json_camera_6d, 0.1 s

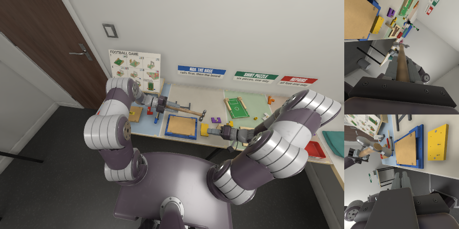R 231 104 705, -77 -4 64, 56 45 70, 7. L 31 -36 704, 96 26 8, 26 -79 -55, 26. Base. Camera 805, 0 -54 -84
{"right": {"position": [0.231, 0.104, 0.705], "rotation": [0.316, -0.891, 0.326, 0.559, 0.453, 0.695], "gripper": 0.007}, "left": {"position": [0.031, -0.036, 0.704], "rotation": [0.073, -0.550, 0.832, 0.260, -0.795, -0.549], "gripper": 0.026}, "base": [0.000, 0.000, 0.000]}

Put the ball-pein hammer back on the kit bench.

{"right": {"position": [0.230, 0.101, 0.699], "rotation": [0.434, -0.806, 0.402, 0.483, 0.585, 0.652], "gripper": 0.027}, "left": {"position": [0.039, -0.041, 0.696], "rotation": [0.062, -0.492, 0.869, 0.375, -0.795, -0.477], "gripper": 0.016}, "base": [0.000, 0.000, 0.000]}
